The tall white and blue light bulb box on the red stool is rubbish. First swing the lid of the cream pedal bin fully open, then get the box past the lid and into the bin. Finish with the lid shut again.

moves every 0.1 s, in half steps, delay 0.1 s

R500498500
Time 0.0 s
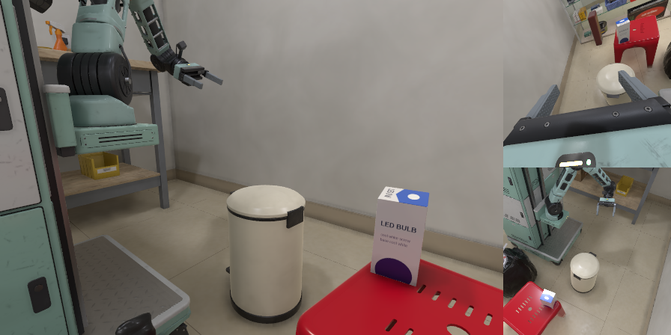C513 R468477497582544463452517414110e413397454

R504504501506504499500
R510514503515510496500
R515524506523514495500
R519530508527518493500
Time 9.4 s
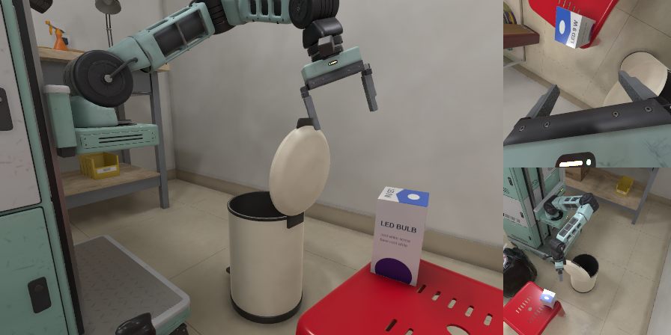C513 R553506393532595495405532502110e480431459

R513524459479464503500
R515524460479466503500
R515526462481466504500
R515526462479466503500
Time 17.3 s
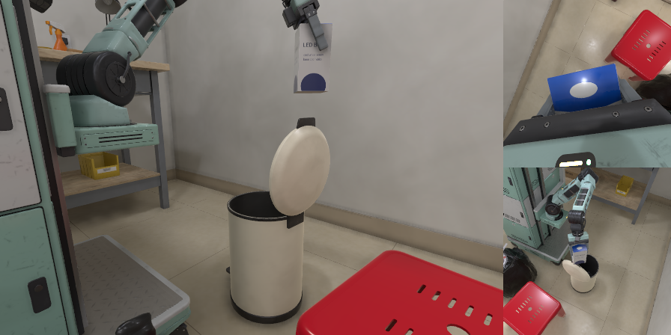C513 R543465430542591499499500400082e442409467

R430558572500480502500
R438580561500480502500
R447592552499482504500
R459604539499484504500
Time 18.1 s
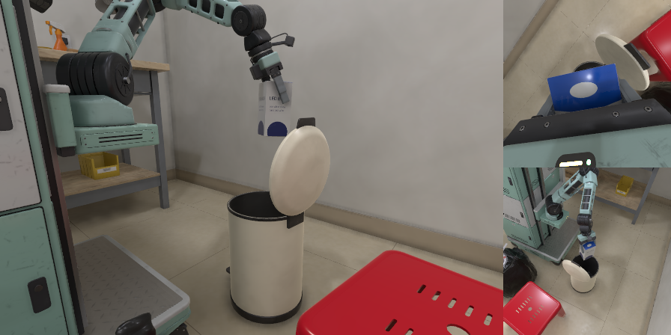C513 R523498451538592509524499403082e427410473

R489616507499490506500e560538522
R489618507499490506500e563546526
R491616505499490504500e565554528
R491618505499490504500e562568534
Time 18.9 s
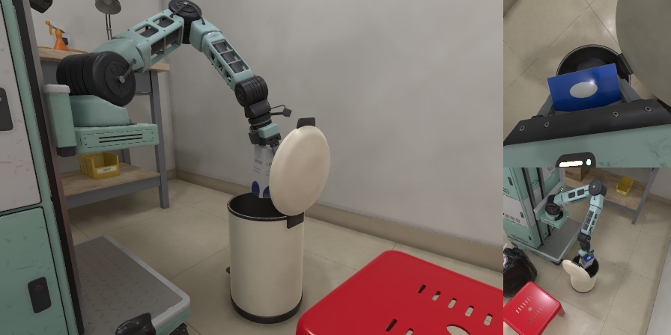C513 R520545454530595512537500407082e451433484

R498616500
R498616500
R498616500
R498616500
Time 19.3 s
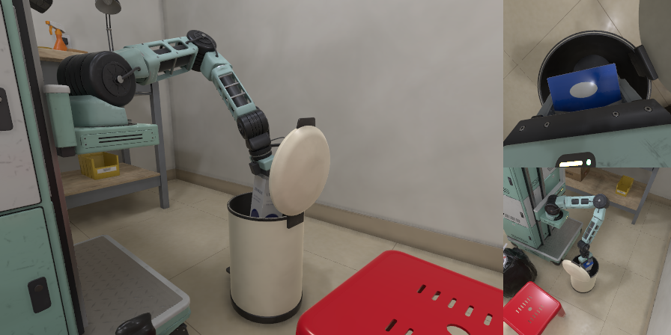C513 R520569454528595512539500408082e459454490

R500616498
R500616500
R498618500
R498616500
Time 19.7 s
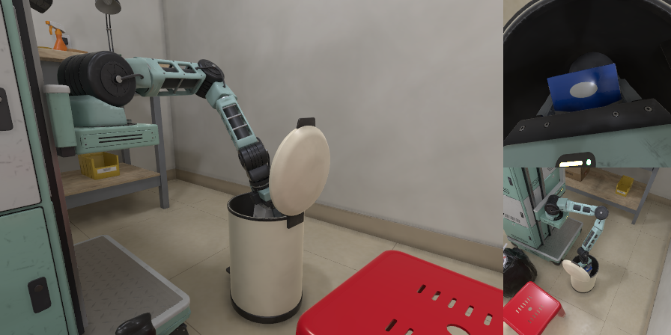C513 R520593454528595512539500408082e463476492

R498614500
R500602500
R498586500
R500564500
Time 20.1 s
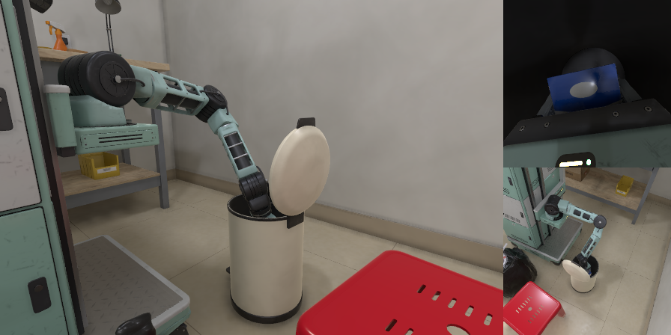C513 R519616454528595512539500408082e465497490

R498548500
R500532500
R500524500
R500512500
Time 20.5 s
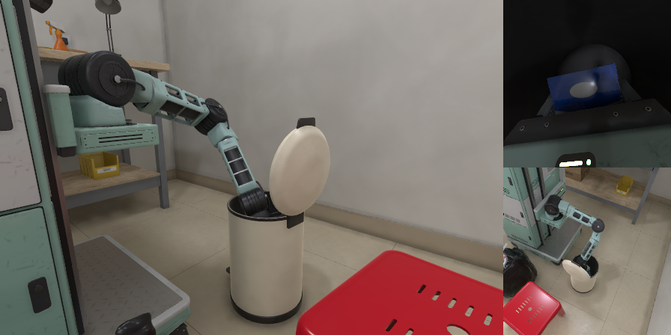C513 R519627454528595512539500408082e465506488

hold
hold
R500498500500500500528
hold
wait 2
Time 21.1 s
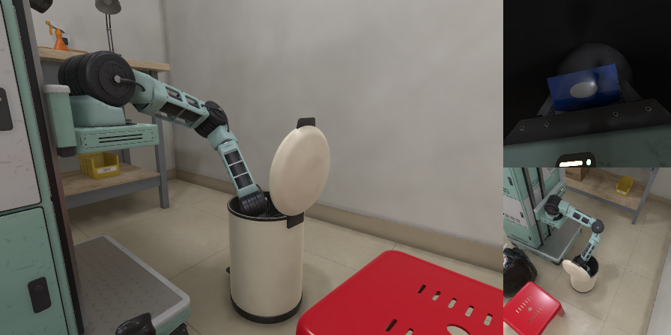C513 R519629454528595512539500408082e465508487

hold
hold
R500492500
R500468500
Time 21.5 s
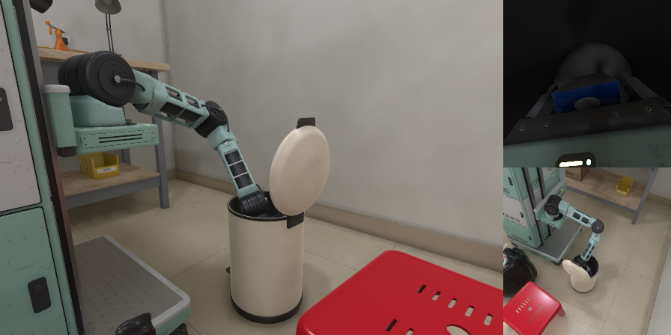C513 R519629454528595512539500408110e465508487

R500438500
R500412500
R498400500
R500394500
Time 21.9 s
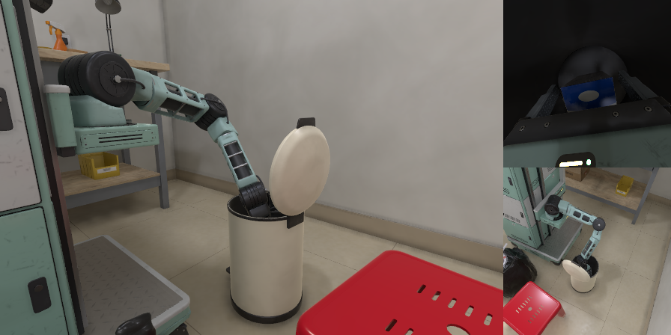C513 R519619454529595512539500408110e465499490

R500390500
R500390500
R500386500
R500384500
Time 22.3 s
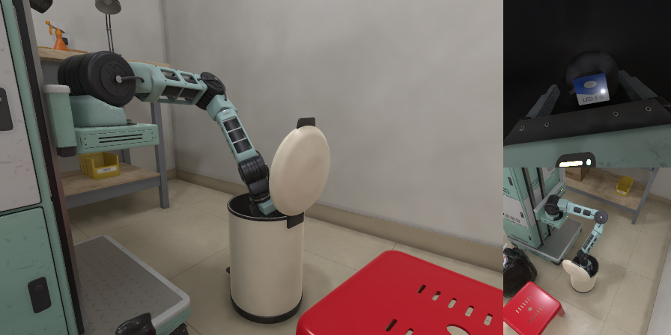C513 R519597454529595512539500408110e463481492

R498380500
R494380497498496498500
R490378497497492496500
R487378494493488495500e447398491
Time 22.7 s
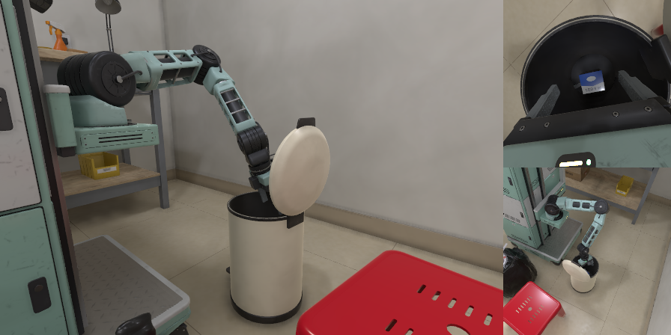C513 R519575454529595512540500408110e460459491

R485378494491486493500
R485378490491484493500
R487376488493484493500
R490378485493484493500e441400460
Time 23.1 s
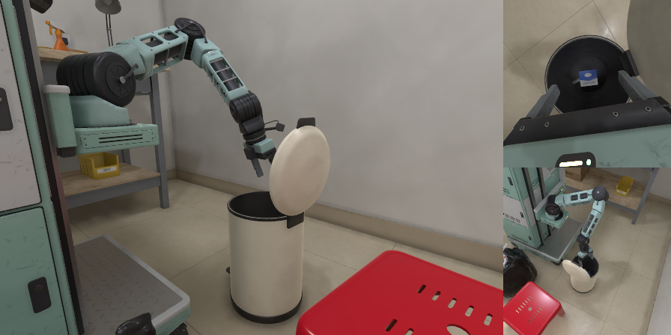C513 R516551453532594510548493412110e448439488

R492378481493486493500e437406456
R497378477491486493500e436412450
R501378474493486493500e438420446
R506384467493486493500
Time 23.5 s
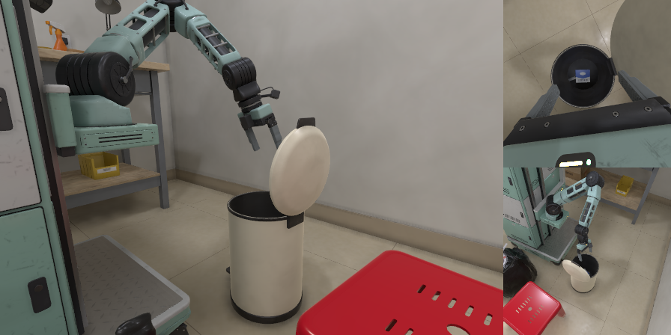C513 R515526449536593509556486418110e436419479

R515388458493488493500
R534408442493488493500
R551434430495490495500
R565464419497492496500
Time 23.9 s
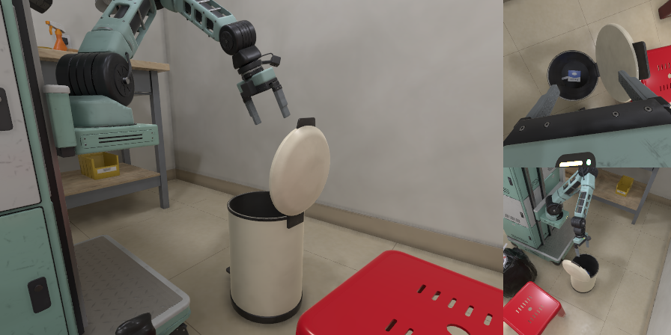C513 R518505441540592508562479425110e429408469

R566486422496494498500
R556498437
R540502455498498498500e556510487
R524502473
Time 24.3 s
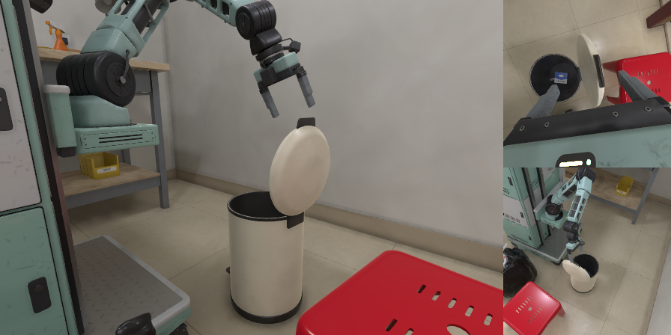C513 R531501426540591507565477428110e443407462

R512500485
R505500495
hold
hold
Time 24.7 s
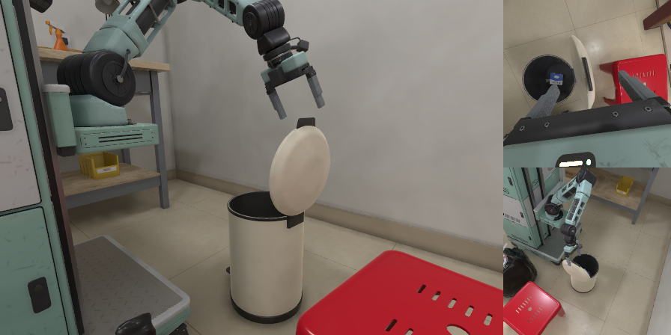C513 R534501423541591507566476428110e448408461

hold
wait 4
R502522502500500500470
R505544505
R505554509496500498500
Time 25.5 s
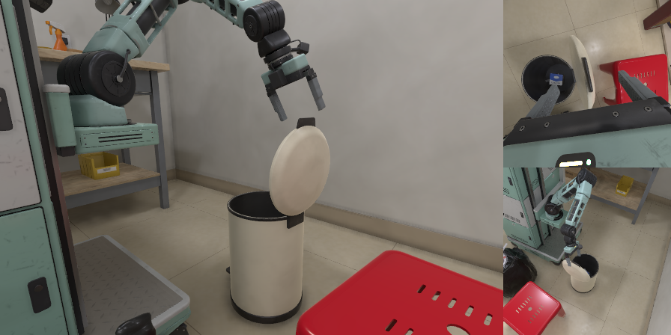C513 R535504423541591507565476428110e449408461

R498544516495500495500
R478520533489500491500
R458498547486500486500
R442492563484500484500e396494541
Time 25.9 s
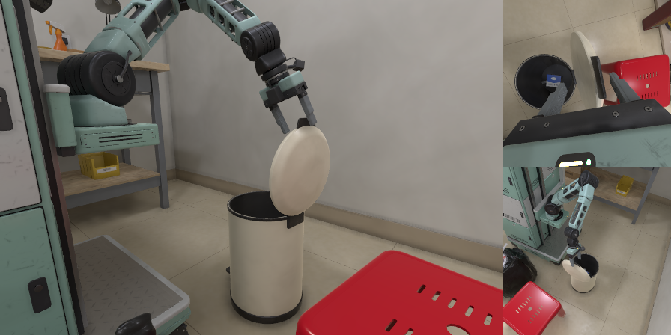C513 R533512427545589503564470430080e450411465

R432502572482500484500e387506548
R430518578480500483500e386524560
R430530578480500483500e387544568
R430546574480500483500
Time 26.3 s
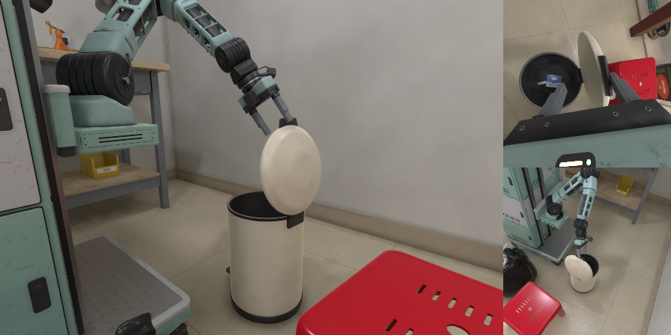C513 R520513441555583492560454434080e429412474

R432558572480500483500
R437568567480500483500
R442576561482500484500
R449586556484500484500
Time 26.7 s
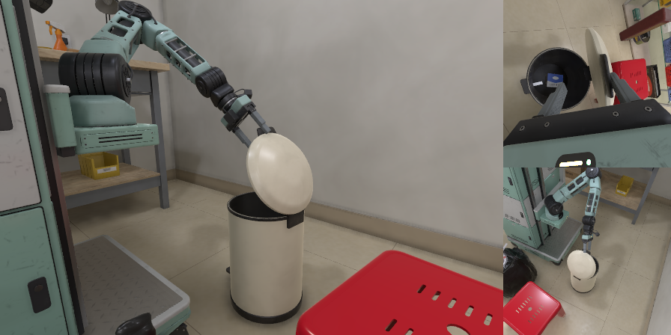C513 R507524455564574481553438442080e407429489

R456594549486500486500
R464598542489500491500
R469596534
R474588527498500500500
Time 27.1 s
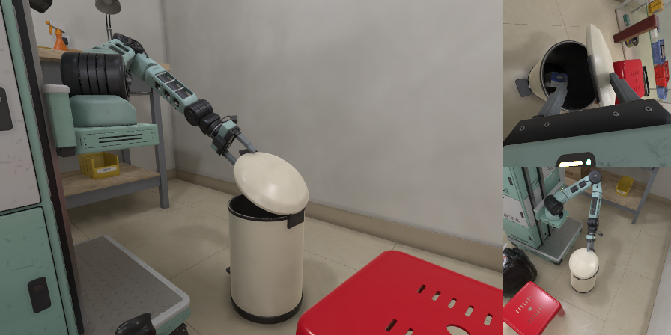C513 R499543464571565474547428448080e392450497

R477576525498500498500
R481562522496500498500
R484552516
R491542509498500500500
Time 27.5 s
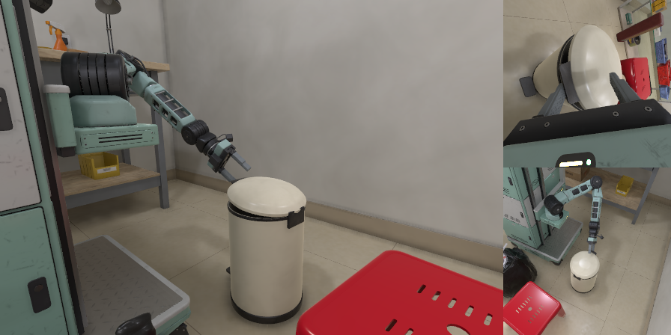C513 R495557469572564472546427450080e390463500

R496532503
R500522500
R500516500
R500510500500500498500
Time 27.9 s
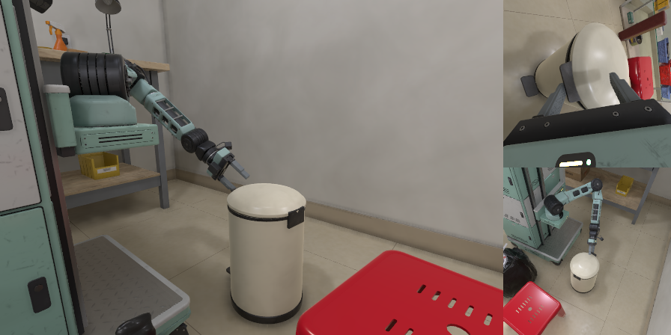C513 R494564470572564472546426450080e390469501

R500508500
R500506500
R500506500
R500504500
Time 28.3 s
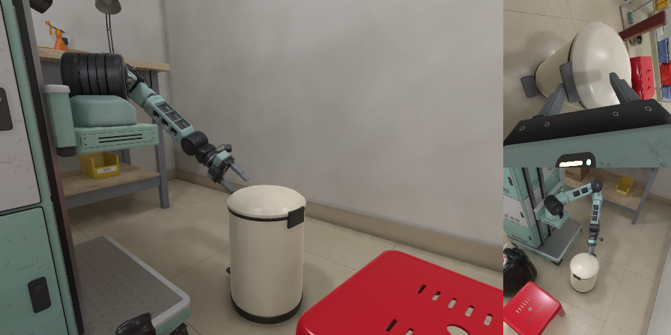C513 R494566470572563472545426450080e389472501

R500506500
R500506500
R498506500
hold
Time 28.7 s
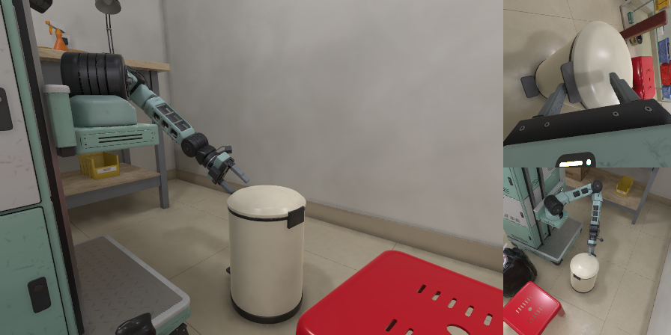C513 R494567470572563472545426450080e389474501

hold
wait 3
R500500498
R502500498
hold
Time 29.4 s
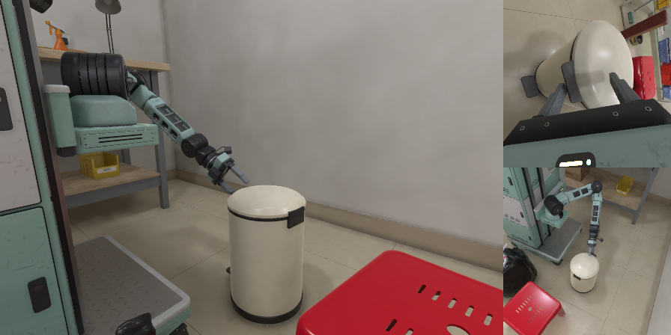C513 R494568470572563472545426450080e389474501

hold
hold
R481484506498500500530
R464466514
R453450520502498502500
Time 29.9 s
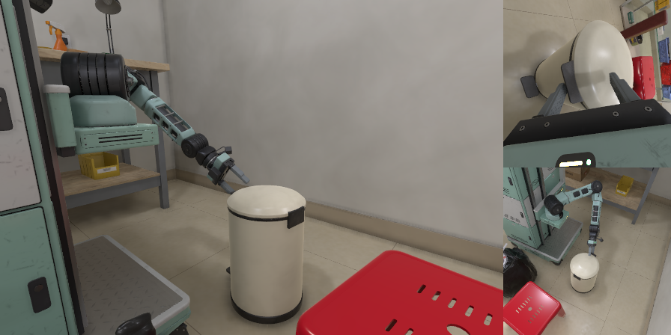C513 R493567470572563471545426451080e389473501

R453438518505500505500
R462424517509500507500
R472412517515500512500
R482404514516500516500
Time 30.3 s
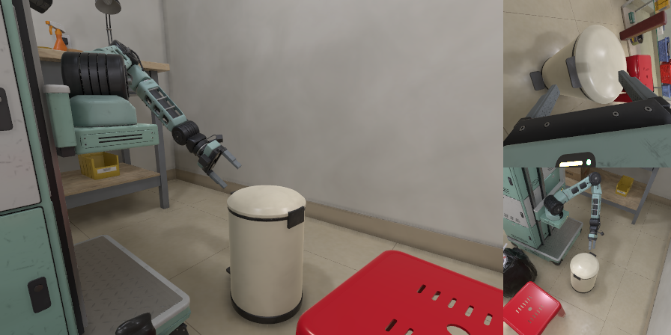C513 R484555474571566474547429448110e387453496

R486402512518502516500
R491416511516502514500
R493434509515500512500
R496462503
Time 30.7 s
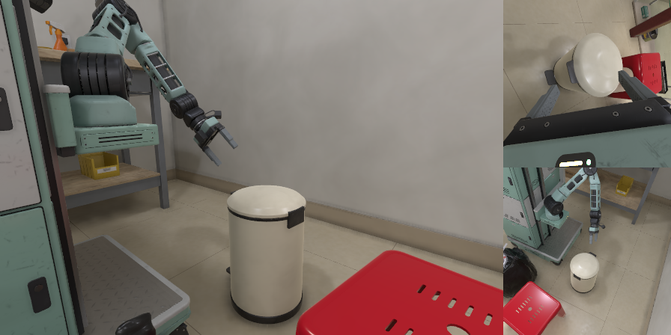C513 R481537477563575482554440441110e396423483

R498484502
hold
hold
hold
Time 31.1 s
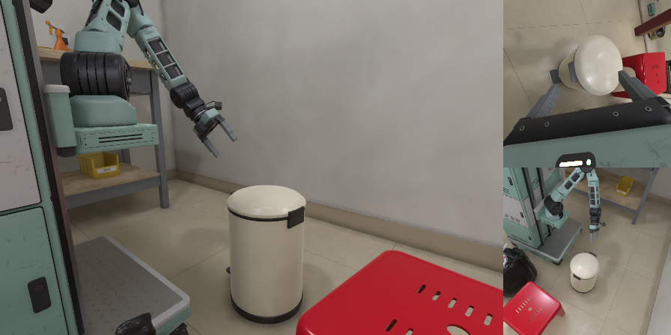C513 R481532477561578485556444439110e400415477

hold
hold
hold
hold
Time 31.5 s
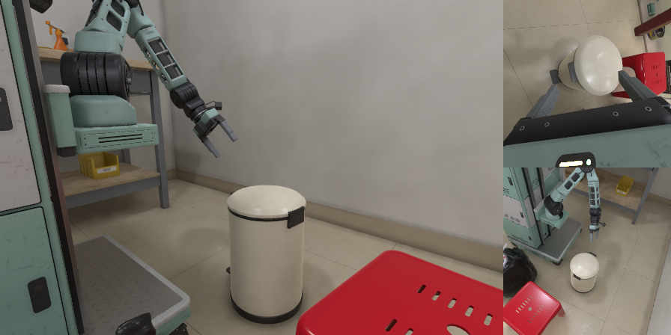C513 R481533477561578484556444439110e400415477

hold
hold
hold
hold
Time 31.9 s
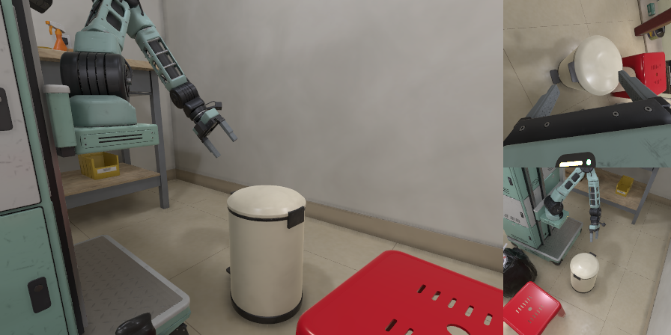C513 R481533477561578484556444439110e400415477

done
